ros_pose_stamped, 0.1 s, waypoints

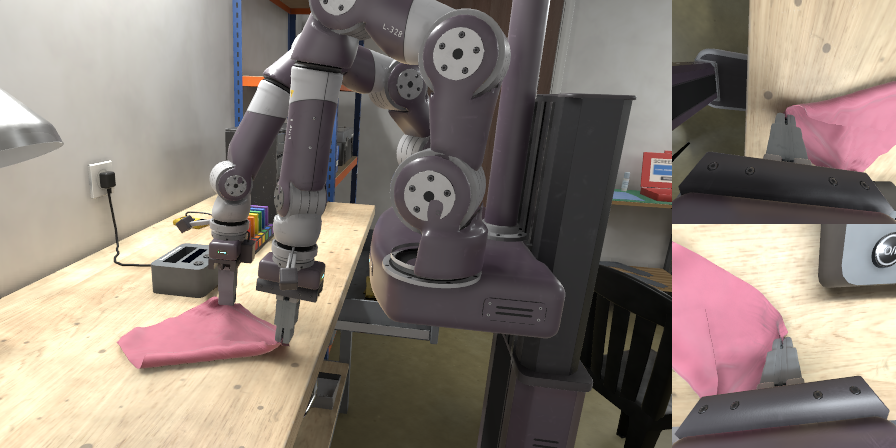R 419 19 186, 6 0 -100, 13 -99 1, 2. L 275 137 193, 10 0 -100, 99 -2 10, 2. Base. Camera 105 785 562, 14 -95 -27, -99 -16 4
right_pose: {position: {x: 0.4190, y: 0.0195, z: 0.1857}, orientation: {x: 0.997, y: 0.065, z: 0.028, w: 0.003}}
right_gripper: {position: 0.0018}
left_pose: {position: {x: 0.2754, y: 0.1367, z: 0.1931}, orientation: {x: 0.714, y: 0.698, z: 0.034, w: 0.035}}
left_gripper: {position: 0.0019}
base: {forward: 0.0000, left: 0.0000, turn_left: 0.000}

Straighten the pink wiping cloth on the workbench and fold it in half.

right_pose: {position: {x: 0.4241, y: 0.0167, z: 0.2157}, orientation: {x: 0.999, y: 0.034, z: 0.034, w: 0.004}}
right_gripper: {position: 0.0000}
left_pose: {position: {x: 0.2864, y: 0.1410, z: 0.2163}, orientation: {x: 0.715, y: 0.698, z: 0.031, w: 0.032}}
left_gripper: {position: 0.0017}
base: {forward: 0.0003, left: 0.0007, turn_left: 0.001}
